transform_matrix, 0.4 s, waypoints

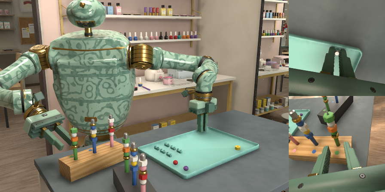R 643 66 89, 39 77 -50, 89 -45 1, 30. L 307 502 23, -1 0 -100, -65 76 1, 11. Base. Camera 1378 374 410, -97 -9 -23, -9 100 -1
right matrix: 0.216 0.894 0.393 0.643 0.446 -0.448 0.774 0.066 0.868 0.009 -0.496 0.089; gripper: 0.030
left matrix: -0.757 -0.653 -0.010 0.307 -0.654 0.757 0.000 0.502 0.007 0.006 -1.000 0.023; gripper: 0.011
base: 0.000 0.000 0.000

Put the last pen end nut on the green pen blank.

right matrix: 0.219 0.895 0.389 0.657 0.454 -0.446 0.771 0.095 0.864 0.007 -0.504 0.071
left matrix: -0.709 -0.706 -0.007 0.341 -0.706 0.709 0.000 0.467 0.005 0.005 -1.000 0.068; gripper: 0.000
